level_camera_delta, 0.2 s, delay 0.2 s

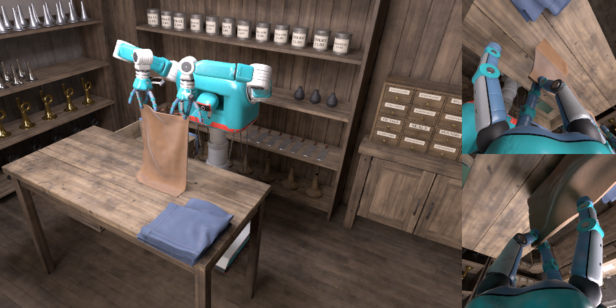R -382 595 1443, -8 99 -13, -49 -15 -86, 0, tips 0 -8 126, 76 0 122, 0 4 127, -75 0 122. L -173 594 1335, -6 99 -11, -48 -13 -87, 0, tips 0 5 125, 75 0 122, 0 -3 127, -75 0 122. Base. Camera 1774, 2 50 86, 100 -3 0

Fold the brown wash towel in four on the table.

R515528527499500501501t500533475i500500500m500455461r500500500 L513527525501500499500t500471476i500500500m500544461r500500500 B500500500
